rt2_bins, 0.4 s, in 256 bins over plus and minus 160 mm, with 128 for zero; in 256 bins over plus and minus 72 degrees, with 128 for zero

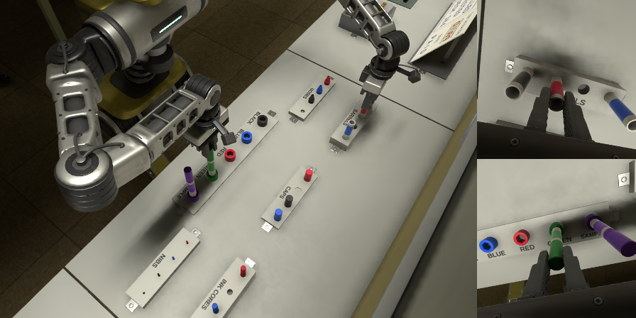R 293 -104 141, 0 0 -100, 0 -100 0, 18. L 535 331 91, 0 0 -100, 7 -100 0, 18. Base. Camera 667 -479 906, -33 43 -84, 80 60 0

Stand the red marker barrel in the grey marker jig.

0 128 128 134 129 128 128 177 128 128 128 128 128 128 219 128 128 128
